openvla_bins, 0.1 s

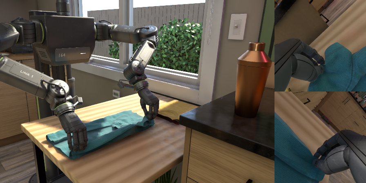R -188 182 719, 7 98 19, 69 9 -72, 0, tips 14 36 103, 18 49 106, 3 47 105, -11 42 103, -23 44 92. L 42 106 880, -1 96 27, -69 -20 69, 0, tips 10 -43 100, 18 -49 106, 1 -48 105, -11 -41 103, -24 -42 91. Base. Camera 421, 2 -96 -28

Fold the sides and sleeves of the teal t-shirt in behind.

128 129 128 130 128 129 0 128 128 128 128 128 128 128 128 128 128 128 128 128 128 128 130 130 126 128 128 128 0 128 128 128 128 128 128 128 128 128 128 128 128 128 128 128 128 128 128
